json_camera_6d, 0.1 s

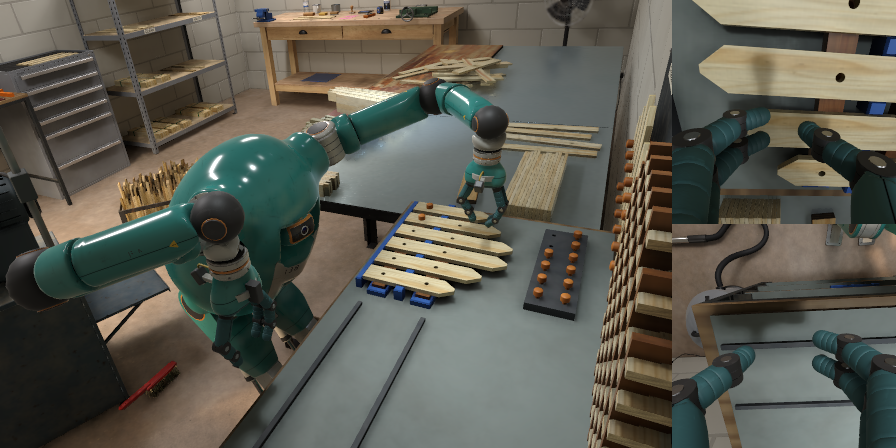R -139 193 784, 9 86 50, 46 -48 74, 48, tips 0 -33 145, 12 32 147, -12 32 146. L 345 -16 1157, 7 85 52, -88 -19 44, 23, tips 0 21 145, 12 -19 147, -12 -19 147. Base. Camera 691, -9 -86 -50
{"right": {"position": [-0.139, 0.193, 0.784], "rotation": [-0.882, -0.161, 0.443, 0.462, -0.482, 0.745], "gripper": 0.048, "thumb": [0.000, -0.033, 0.145], "index": [0.012, 0.032, 0.147], "middle": [-0.012, 0.032, 0.146]}, "left": {"position": [0.345, -0.016, 1.157], "rotation": [-0.474, 0.485, -0.735, -0.877, -0.189, 0.441], "gripper": 0.023, "thumb": [0.000, 0.021, 0.145], "index": [0.012, -0.019, 0.147], "middle": [-0.012, -0.019, 0.147]}, "base": [0.000, 0.000, 0.000]}

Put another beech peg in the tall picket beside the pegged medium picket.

{"right": {"position": [-0.140, 0.193, 0.784], "rotation": [-0.882, -0.161, 0.442, 0.461, -0.483, 0.744], "gripper": 0.048, "thumb": [0.000, -0.033, 0.145], "index": [0.012, 0.031, 0.147], "middle": [-0.012, 0.032, 0.146]}, "left": {"position": [0.386, -0.003, 1.127], "rotation": [-0.469, 0.487, -0.737, -0.877, -0.158, 0.454], "gripper": 0.023, "thumb": [0.000, 0.021, 0.146], "index": [0.012, -0.020, 0.147], "middle": [-0.012, -0.019, 0.147]}, "base": [0.000, 0.000, 0.000]}
